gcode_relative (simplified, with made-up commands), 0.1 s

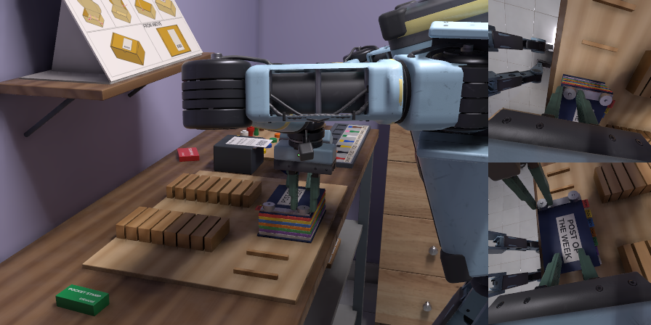R 337 -68 929, -1 58 -82, 100 1 0, 32. L 297 62 935, 0 0 -100, 100 0 0, 27. Base. Camera 73 1080 1357, 31 -90 -31, -95 -32 0

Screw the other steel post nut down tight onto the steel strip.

T2 G91 G1 X0.0 Y0.0 Z0.0 A0.0 B0.0 C0.0 S32.3
